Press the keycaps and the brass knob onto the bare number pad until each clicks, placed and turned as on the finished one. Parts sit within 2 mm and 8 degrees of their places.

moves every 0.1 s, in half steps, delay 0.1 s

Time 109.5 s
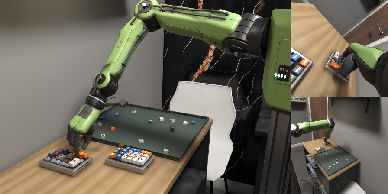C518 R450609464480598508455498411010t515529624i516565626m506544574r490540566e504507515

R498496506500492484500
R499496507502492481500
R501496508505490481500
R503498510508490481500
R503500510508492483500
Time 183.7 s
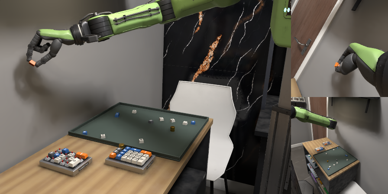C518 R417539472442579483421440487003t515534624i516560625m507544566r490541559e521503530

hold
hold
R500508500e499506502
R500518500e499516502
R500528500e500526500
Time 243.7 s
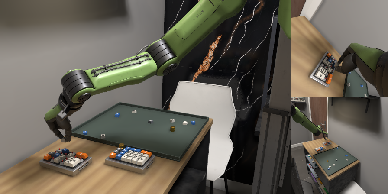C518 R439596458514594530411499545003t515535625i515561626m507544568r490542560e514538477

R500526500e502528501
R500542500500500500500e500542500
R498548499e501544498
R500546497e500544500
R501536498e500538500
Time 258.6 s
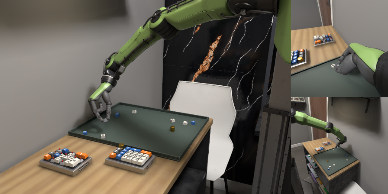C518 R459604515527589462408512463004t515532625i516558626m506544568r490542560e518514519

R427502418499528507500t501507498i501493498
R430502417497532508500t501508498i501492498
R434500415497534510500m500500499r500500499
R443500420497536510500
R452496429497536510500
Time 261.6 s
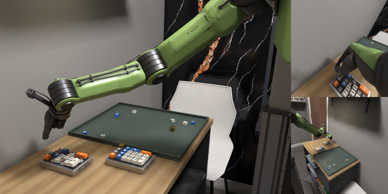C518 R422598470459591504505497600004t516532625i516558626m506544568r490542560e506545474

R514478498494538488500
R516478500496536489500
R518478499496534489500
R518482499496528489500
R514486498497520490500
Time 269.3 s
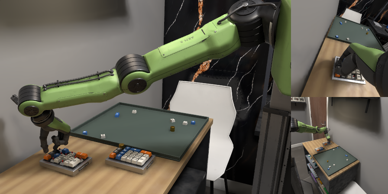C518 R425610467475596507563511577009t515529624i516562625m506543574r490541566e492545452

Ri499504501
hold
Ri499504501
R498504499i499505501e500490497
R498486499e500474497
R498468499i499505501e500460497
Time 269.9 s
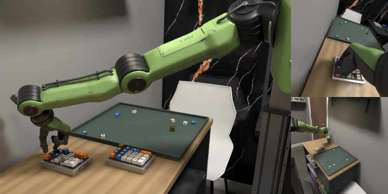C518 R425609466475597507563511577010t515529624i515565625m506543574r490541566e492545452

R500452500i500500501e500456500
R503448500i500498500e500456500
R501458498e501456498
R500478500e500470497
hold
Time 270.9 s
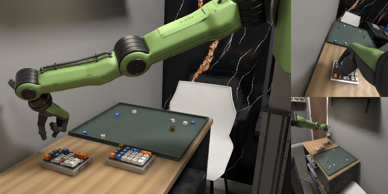C518 R425598466475596507562511577011t515529624i515565626m506543574r490541566e492532452

R487506507506472502500i500501500
R485506506506464502500t500499500
R486506504507462501500
R489506501509462502500
R492508501509462502500
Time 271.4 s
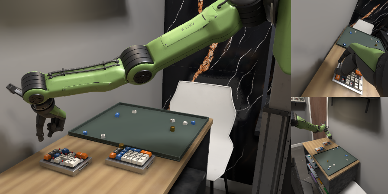C518 R421599468472596505538507592013t515528624i515566626m506544574r490541566e496540458

R492508501510460500500
R493506499510462500500
R494506498510462500500
R496504499510462500500
R493504499509462502500
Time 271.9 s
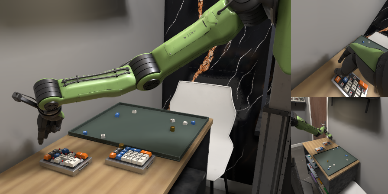C518 R419601468470595502503498600013t515527624i515566626m506544574r490541566e501547467

R493504499509462502500
R496504499510462500500
R496504499512462501500
R494502498510462503500
R494500498510464503500
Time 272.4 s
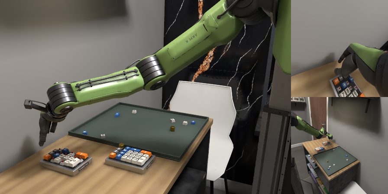C518 R418602468469595501468488594013t515527624i515566626m506544574r490541566e506550477

R494500498510464503500
R494500498512462501500
R494498498513462503500
R497498498513462503500
R497498498513464503500
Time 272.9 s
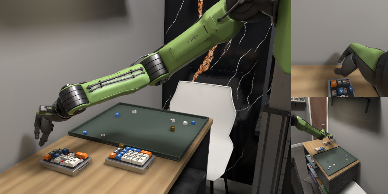C518 R416602467466594500439478576013t515527624i515566626m506544574r490541566e509549487

R497498498512464501500
R497498498513464503500
R497498498513462503500
R500498497513464503500
R500498497513464503500
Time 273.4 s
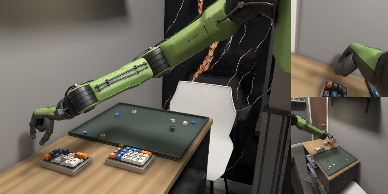C518 R415601467464593500418469548013t515527624i515566626m506544574r490541566e511545496

R498500499514464501500
R500500500514464501500
R500500503514464501500
R500502503513462500500
R499502504513462500500
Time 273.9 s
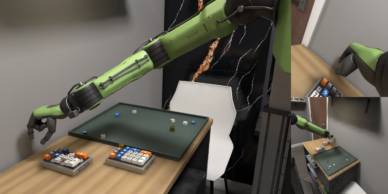C518 R415601467463593500408464514013t515527624i515566626m506544574r490541566e512538503

R501502506513464500500
R502500507513464500500
R501500511513462500500
R502500514513462500500
R503500515510464500500
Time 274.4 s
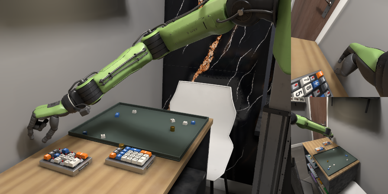C518 R415602469463593499410464477013t515527624i515566626m506544574r490541566e511531508

R505500517510464500500
R507498521510462500500
R509498525510462500500
R512496527510462500500
R516496528510462500500
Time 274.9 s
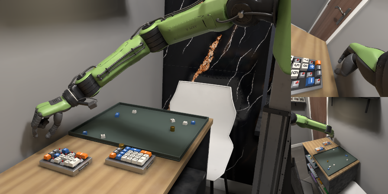C518 R417602474464593495423468444013t515527624i515566626m506544574r490541566e509525510

R521494532510462500500
R524494534510462500500
R528494535510462500500
R533494536510462500500
R536498538510464500500
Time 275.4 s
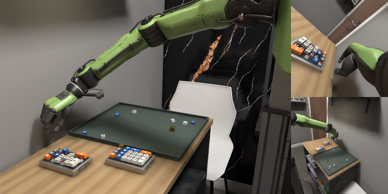C518 R423600483466594492448474418013t515527624i515566626m506544574r490541566e508520511

R540500539512464501500
R548502540510462503500
R552506541510462503500
R558512540510462503500
R560516540510462503500
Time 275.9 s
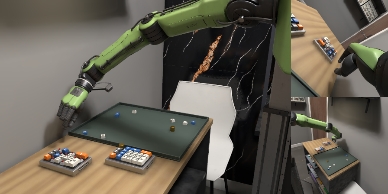C518 R434601493467594489480482404013t515527624i515566626m506544574r490541566e509518513

R566522542511464506500
R571526543511464506500
R576528542511462506500
R578530541509464507500
R565524533507470508500
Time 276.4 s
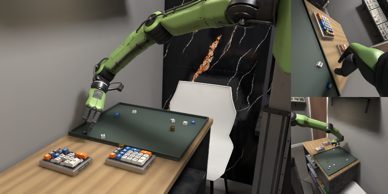C518 R453608504465593486515491402013t515527624i515566626m506544574r490541566e513518516

R550518524505480504500
R527514511503490502500
R510512503503498502500
hold
R500502500
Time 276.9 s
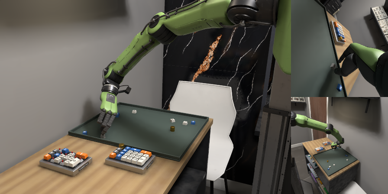C518 R461612509463592485527495404013t515527624i515566626m506544574r490541566e517519519

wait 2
R500506497502502501500
R500512497503504502500
R501516498503506502500
R501516498502506504500
R501514498502504504500
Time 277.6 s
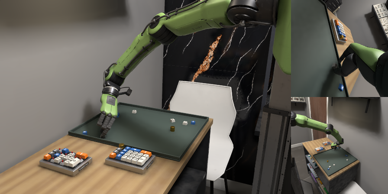C518 R461615509462592488525497403013t515527624i515566626m506544574r490541566e517520520

R500510500503502502500
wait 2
R500500500
hold
Rt500504500i501495500
Rt500505500i501494500
Ri500494500
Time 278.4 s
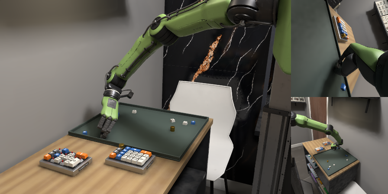C518 R461617509460591490523499403012t515528624i515565626m506543574r490541566e518520520

Rt500504500i501493499
Rt500504500i501493500
Rt499500500i500498500
Rt500504499i501494498m500500499r500500499
Rt501505498i501493497m500500497r500500497
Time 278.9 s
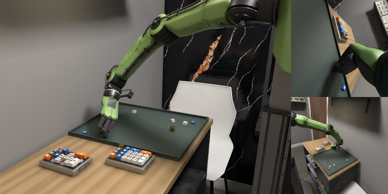C518 R461617508460591490523499403004t515532625i516560627m506543574r490541566e518520520

Rt501507498i501494498
Rm500500497r500500497
Rm500500497r500500497
Rm500500497
hold
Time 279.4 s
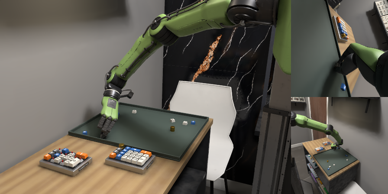C518 R461617509460591490523499403004t515533624i516559626m507544570r490541562e518520520

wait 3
R500492500498498499500
R500484500497496498500
R500478500497496495500
R496476499495498493500
R471468495498506493500
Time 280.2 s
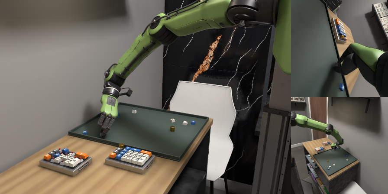C518 R461614509462592487525497403004t515533624i516559626m507544569r490541561e517519520

R445460490498518493500
R422458482499528494500
R415464476500536497500
R417478470499540502500
R425492466501540506500
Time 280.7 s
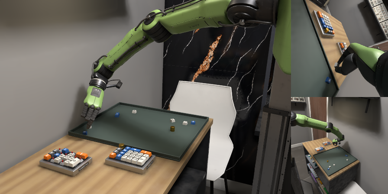C518 R446605505465593492507494400004t515533624i516559626m507544569r490541561e511517515

R436506465501538508500
R443514463501538511500
R452518465500540513500m500500499r500501499
R456518465501540511500t502507498i501493498
R463516466501538511500m500500498
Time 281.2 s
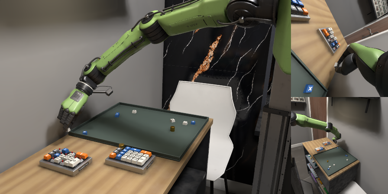C518 R429606497459591506471494404004t515533624i516559626m507544569r490541561e510518513

R469514465501538511500r500500499
R475510467501538511500t500507499
R481506470501538511500
R484500472500538510500
R487494472497538510500t501505499i501494499
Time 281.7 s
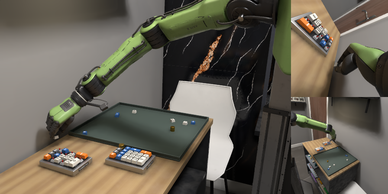C518 R421609489455587523441490420004t516533625i516559626m507544567r490541559e510522512

R487490472497538510500
R489488471497538510500m500500501r500500501
R494486472497538510500t500506498
R498484470497538508500
R503482470497538508500
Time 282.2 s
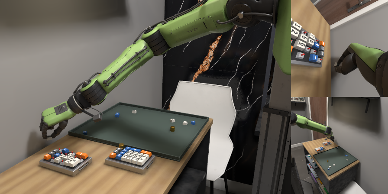C518 R419606482458584536418482446004t516533625i516559626m507544567r490541560e511529510

R506482469496540505500
R512482469496540502500
R516484470496538499500
R522486472495538496500
R525490474495538493500
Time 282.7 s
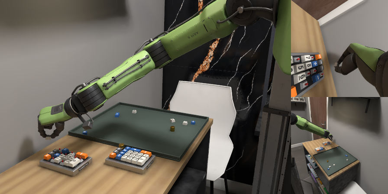C518 R421602474470584545405478479004t516533624i516559626m507544568r490541560e512539503

R529494477495538491500
R529500479493538489500
R529506482493538489500
R528512484490538490500
R527518485490536490500
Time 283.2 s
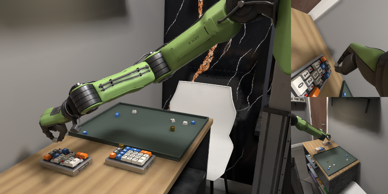C518 R430601468493588547402485515004t516533624i516559626m507544568r490541560e512549491

R525522487491534488500
R522520492493530489500
R516516492495522493500
R508512496
R503512500498502499500
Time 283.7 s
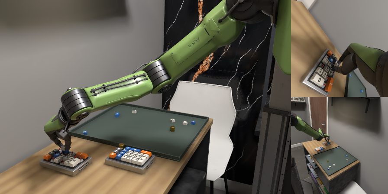C518 R436607465513591539410495543004t516533624i516559626m507544568r490541560e511554481

hold
R500502500
R500500500500500500500
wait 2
R501502498
R502504497499498502500
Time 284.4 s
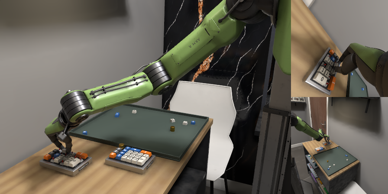C518 R437608465514591538410496544004t516533624i516559626m507544568r490541560e511555480

R501504498
R500504500
hold
hold
hold
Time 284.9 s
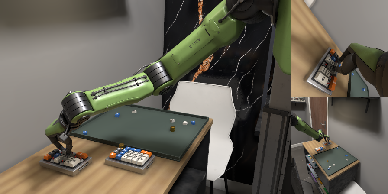C518 R437609464514592538410496543004t516533624i516559626m507544568r490541560e512555480

hold
hold
R501500498
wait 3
R500500500501500498500
hold
R500500500501500498500
hold
Rt501505499
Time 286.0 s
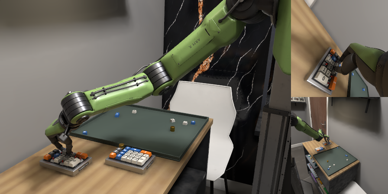C518 R437610464514591538410496543004t516533624i516559626m507544568r490541560e512555480

hold
hold
Rt500502499i500497499
Rt500501500i500501500
Rt500499500i500502500
Rt500497500i500503500
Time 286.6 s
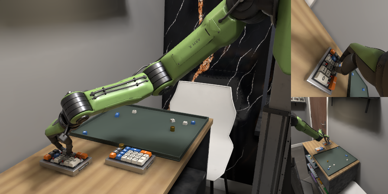C518 R437610464515591538410497543005t516532625i516559626m507544568r490541560e511555480

Rt500496500i500503500
Rt500494500i499506500m500500502r500500501
Rt500496500i499504499m500499503r500499503
Ri499502499m500499504r500499504
Rm500499503r500499504
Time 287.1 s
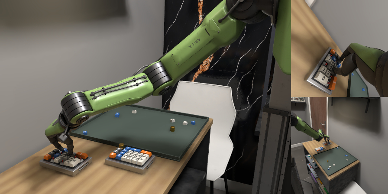C518 R437610464515591538410497543012t515527625i515565626m507544570r490541561e511555480

Rm500500502r500500503
Rm500500502
Ri500499500
R500498500m499501502
R500496500
R500494500t500501500
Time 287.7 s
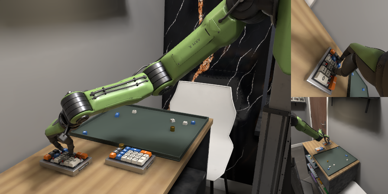C518 R437609464515591538410496543013t515527624i515565626m506543574r490541566e511555480

Rt500502500
hold
Rt500502500
hold
R501500498500506497500
R504498495499520492500
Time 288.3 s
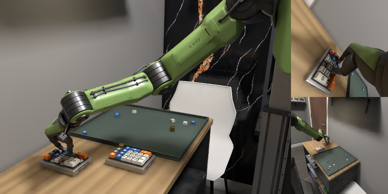C518 R437609464515591539410496543010t515529624i515565626m506544575r490541566e511555480

R505498491498528486500
R506498489497526485500
R507498491498522486500
R508500493498520486500
R507500495499514489500
